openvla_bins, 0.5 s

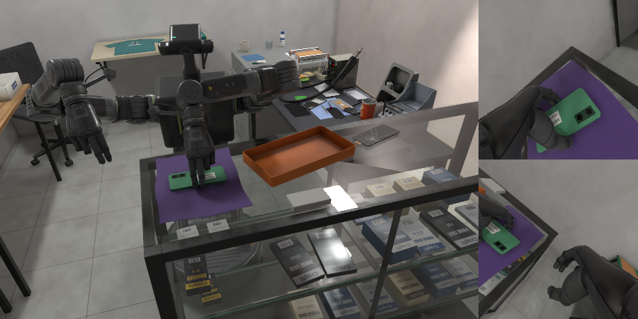R -352 -16 931, 14 82 56, 41 47 -78, 36, tips 15 21 124, 24 72 125, 7 73 125, -10 40 66, -22 39 60. L -118 44 998, 5 84 54, -22 -52 83, 74, tips 15 -3 125, 24 -92 126, 6 -92 126, -10 -42 60, -21 -40 55. Base. Camera 586, -5 -84 -54

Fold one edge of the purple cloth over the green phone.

128 128 128 128 128 128 97 128 128 128 128 128 128 128 128 128 128 128 128 128 128 128 128 119 122 128 128 128 227 128 130 128 128 126 128 128 126 128 128 128 130 128 128 130 128 128 128
